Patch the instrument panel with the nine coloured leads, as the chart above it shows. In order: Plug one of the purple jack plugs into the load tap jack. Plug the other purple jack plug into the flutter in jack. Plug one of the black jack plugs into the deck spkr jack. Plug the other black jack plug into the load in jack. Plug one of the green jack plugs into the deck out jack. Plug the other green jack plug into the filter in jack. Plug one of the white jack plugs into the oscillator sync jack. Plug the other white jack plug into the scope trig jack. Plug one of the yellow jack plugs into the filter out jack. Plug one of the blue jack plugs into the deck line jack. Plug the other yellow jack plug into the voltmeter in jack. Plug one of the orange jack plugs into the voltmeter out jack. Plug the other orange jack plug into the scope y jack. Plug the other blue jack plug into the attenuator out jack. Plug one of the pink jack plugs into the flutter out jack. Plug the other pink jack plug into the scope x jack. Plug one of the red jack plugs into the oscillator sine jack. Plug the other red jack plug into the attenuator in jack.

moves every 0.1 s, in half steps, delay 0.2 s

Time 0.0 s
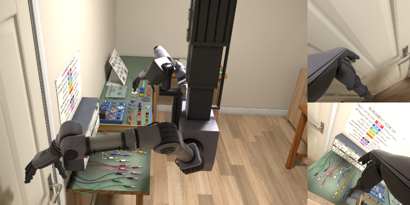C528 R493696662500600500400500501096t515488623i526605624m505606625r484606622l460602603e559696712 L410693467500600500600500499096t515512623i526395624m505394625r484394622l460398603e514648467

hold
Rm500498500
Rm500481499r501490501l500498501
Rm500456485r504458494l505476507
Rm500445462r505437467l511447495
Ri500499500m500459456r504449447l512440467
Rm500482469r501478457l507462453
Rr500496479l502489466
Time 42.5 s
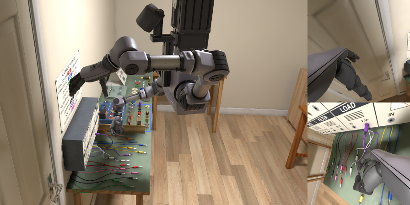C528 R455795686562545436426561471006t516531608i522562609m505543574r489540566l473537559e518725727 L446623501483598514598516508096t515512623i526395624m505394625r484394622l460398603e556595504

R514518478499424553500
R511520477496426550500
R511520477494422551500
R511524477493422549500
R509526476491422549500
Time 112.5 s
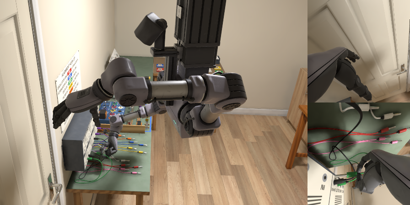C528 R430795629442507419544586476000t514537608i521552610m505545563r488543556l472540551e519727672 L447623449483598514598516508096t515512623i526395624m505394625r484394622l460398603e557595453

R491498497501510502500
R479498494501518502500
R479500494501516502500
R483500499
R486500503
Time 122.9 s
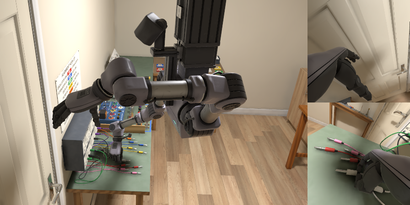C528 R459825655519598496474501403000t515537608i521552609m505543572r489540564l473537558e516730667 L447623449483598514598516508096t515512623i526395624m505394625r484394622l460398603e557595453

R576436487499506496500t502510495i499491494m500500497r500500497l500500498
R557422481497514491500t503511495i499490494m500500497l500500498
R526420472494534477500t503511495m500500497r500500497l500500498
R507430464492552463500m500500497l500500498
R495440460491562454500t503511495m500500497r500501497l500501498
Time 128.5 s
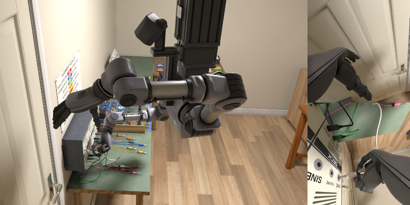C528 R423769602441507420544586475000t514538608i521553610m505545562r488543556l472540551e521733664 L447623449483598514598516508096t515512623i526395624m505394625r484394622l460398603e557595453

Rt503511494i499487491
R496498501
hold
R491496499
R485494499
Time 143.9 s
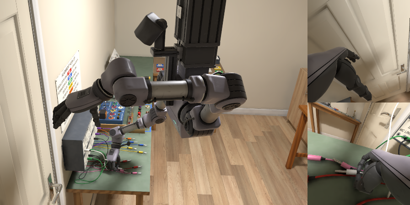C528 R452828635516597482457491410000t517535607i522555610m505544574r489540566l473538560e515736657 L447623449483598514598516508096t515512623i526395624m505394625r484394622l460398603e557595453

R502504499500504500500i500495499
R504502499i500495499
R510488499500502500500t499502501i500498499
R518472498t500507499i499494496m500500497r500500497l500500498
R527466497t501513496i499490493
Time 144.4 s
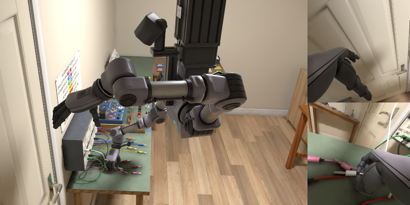C528 R452827634515597482455491411000t516532608i521550610m505544574r489540566l473538560e518736658 L447623449483598514598516508096t515512623i526395624m505394625r484394622l460398603e557595453

R526470496t502513495i499490493m500500497r500500497l500500497
R520484496i499490493m500500497r500500497
Rm500500497r500500497l500500498
Rm500500497r500500497l500500498
Rm500500497r500500497l500500498
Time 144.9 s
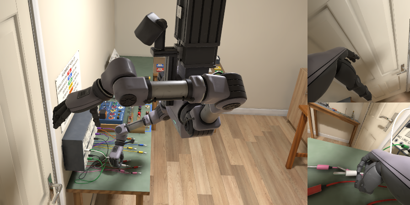C528 R458822634515597482454491412000t515536607i521549608m505544569r489540561l473538556e526733664 L447623449483598514598516508096t515512623i526395624m505394625r484394622l460398603e557595453

Rm500500497l500500498
Rm500500497r500501497l500501498
hold
R502498499m500500497l500501498
R520492497m500501498r500501499l500501498
R540480495
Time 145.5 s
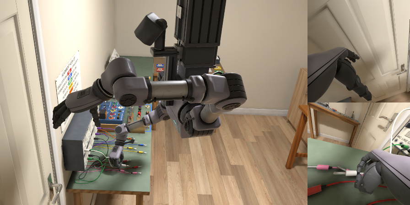C528 R457822634515597482454491412000t515536607i521549608m505544565r488541557l473539553e526733664 L447623449483598514598516508096t515512623i526395624m505394625r484394622l460398603e557595453

R559458495499502498500
R561438494498506494500
R542430501493522479500
R520432508486538465500
R501442515482548453500
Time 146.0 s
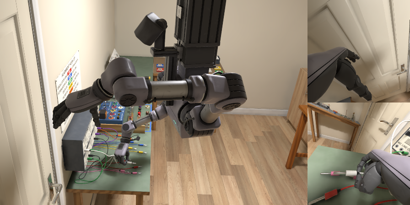C528 R470811633518596481451492413000t515536607i521549608m505545563r488542556l472539551e539723676 L447623449483598514598516508096t515512623i526395624m505394625r484394622l460398603e557595453

R495454516483552451500
R492460513483554449500
R491464516483552449500
R489466516482552447500
R487468517484552446500
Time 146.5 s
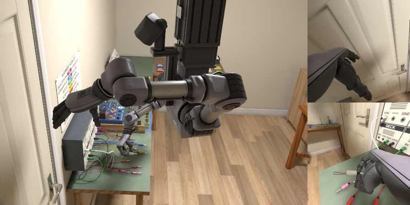C528 R471797635541579454418510444000t515536607i521549608m505545563r488542556l472539551e534710688 L447623449483598514598516508096t515512623i526395624m505394625r484394622l460398603e557595453

R487472517484552446500
R486474515483548449500
R485478513485544455500
R487480511487538460500
R492486509490528470500
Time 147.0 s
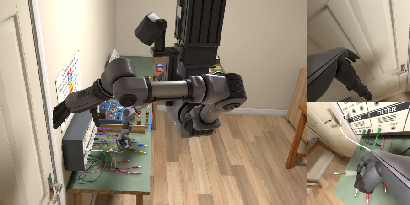C528 R467788638544548424414546479000t515536607i521549608m505545563r488542556l472539551e529702694 L447623449483598514598516508096t515512623i526395624m505394625r484394622l460398603e557595453

R494490506493520479500
R497496503496510489500
hold
hold
hold
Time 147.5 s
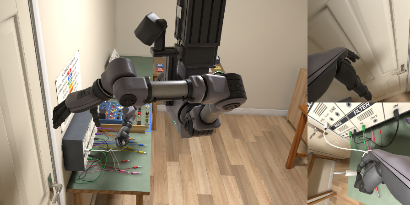C528 R465785639536534413422563492000t515536607i521549608m505545563r488542556l472539551e528700695 L447623449483598514598516508096t515512623i526395624m505394625r484394622l460398603e557595453

B498493500
B496482500
B493469500
B490457500
B487447500
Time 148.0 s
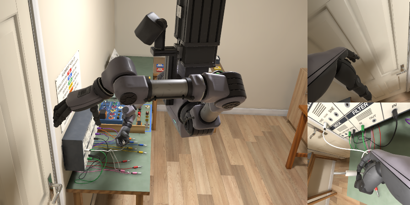C528 R465785644537534414422562492000t515536607i521549608m505545563r488542556l472539551e528700702 L447623454483598514598516508096t515512623i526395624m505394625r484394622l460398603e557595459

B486442500
B485439500
B485438500
B485439500
B487446500
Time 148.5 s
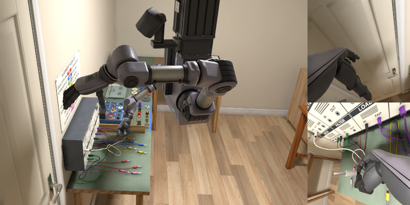C528 R465785674537534414422562492000t515536607i521549608m505545563r488542556l472539551e528700734 L447623484483598514598516508096t515512623i526395624m505394625r484394622l460398603e557595491

B489454501
B492464501
B495476500
B497489500
hold
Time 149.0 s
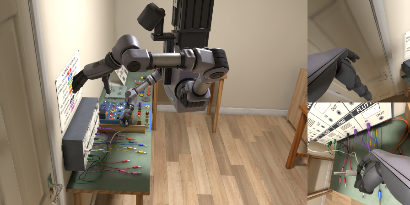C528 R465785700537534414422562492000t515536607i521549608m505545563r488542556l472539551e527700757 L447623510483598514598516508096t515512623i526395624m505394625r484394622l460398603e557595514

hold
hold
hold
hold
hold
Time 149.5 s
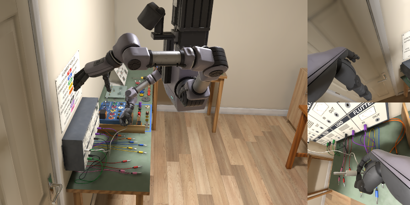C528 R465785701537534414422562492000t515536607i521549608m505545563r488542556l472539551e528700757 L447623511483598514598516508096t515512623i526395624m505394625r484394622l460398603e557595515

hold
R498496501497508492500
R497492503496516482500
R494488506493526473500
R490484508490532465500
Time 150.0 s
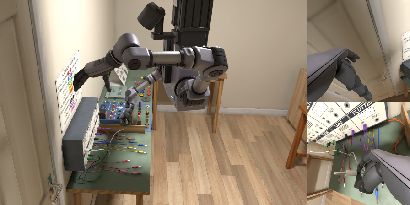C528 R465784701535532412425565494000t515536607i521549608m505545563r488542556l472539551e527699758 L447623511483598514598516508096t515512623i526395624m505394625r484394622l460398603e557595515

R485480511485540456500
R481480513483544449500
R477480514482546445500
R475480513482548445500
R473480513482548445500
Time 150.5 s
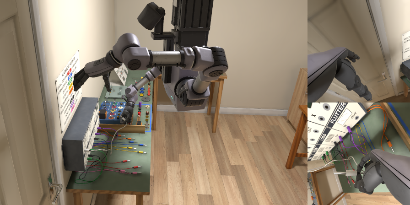C528 R460779704511512401455589506000t515536607i521549608m505545563r488542556l472539551e524692761 L447623511483598514598516508096t515512623i526395624m505394625r484394622l460398603e557595515

R471480514481546443500
R468482513481544443500r500501499l500501499
R464482512481546443500
R461482511481544443500r500501500
R457482510482542445500
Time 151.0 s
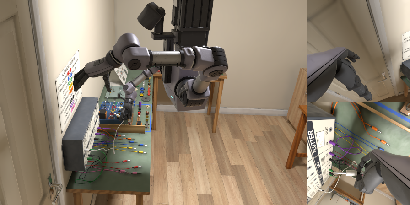C528 R451773707471500404507600498000t515536607i521549608m505545563r488543556l472540551e518686763 L447623511483598514598516508096t515512623i526395624m505394625r484394622l460398603e557595515

R448486509485536454500
R442488509487528462500
R441492505492516477500
R447494505
R467498503
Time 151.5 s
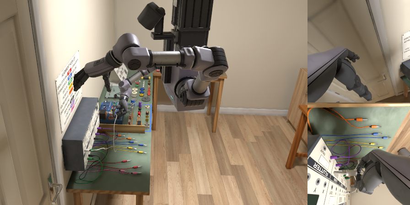C528 R437770710443506418544587477000t515536607i521549608m505545563r488543556l472540550e515691761 L447623511483598514598516508096t515512623i526395624m505394625r484394622l460398603e557595515

hold
R500502500500502500500
R500500500
hold
hold
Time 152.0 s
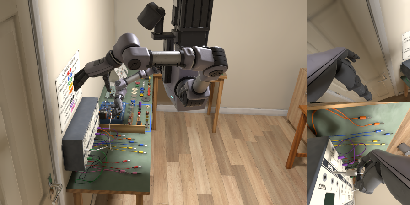C528 R431769711442507419544586475000t515536607i521549608m505545563r488543556l472540550e515695759 L447623511483598514598516508096t515512623i526395624m505394625r484394622l460398603e557595515

hold
hold
hold
hold
hold
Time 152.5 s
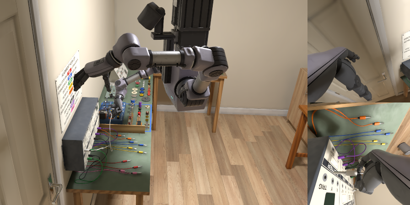C528 R431769711442507419544586475000t515536607i521549608m505545563r488543556l472540550e515694760 L447623511483598514598516508096t515512623i526395624m505394625r484394622l460398603e557595515

hold
hold
R488502496510506511500
R478502492518514521500
R477500493515512518500
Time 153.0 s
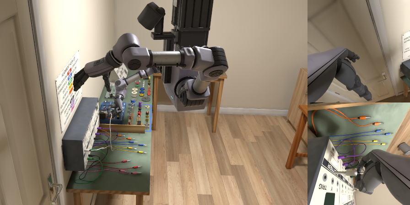C528 R430769711441507419544587476000t515536607i521549608m505545563r488543556l472540550e515694760 L447623511483598514598516508096t515512623i526395624m505394625r484394622l460398603e557595515

R480500498
R485500499
R489500499
R492500501
R491500503
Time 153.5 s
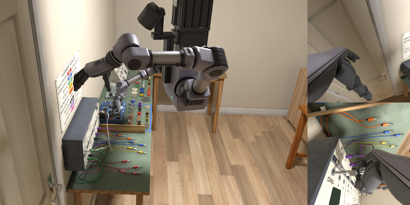C528 R425769709436507424533592481000t515536607i521549608m505545563r488543556l472540550e516696759 L447623511483598514598516508096t515512623i526395624m505394625r484394622l460398603e557595515

R496498512500496500500
R501498523499492498500t502511495
R501496529497492497500
R497494528496490495500
R492496526496490493500
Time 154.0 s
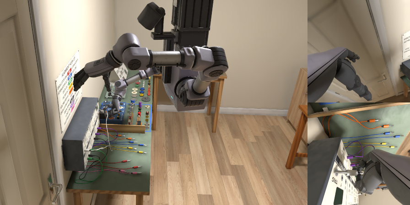C528 R424769713438508422535592481000t515536607i521549608m505545563r488543556l472540550e514696759 L447623511483598514598516508096t515512623i526395624m505394625r484394622l460398603e557595515

R491496522496492493500
R494498513496496495500
hold
hold
hold
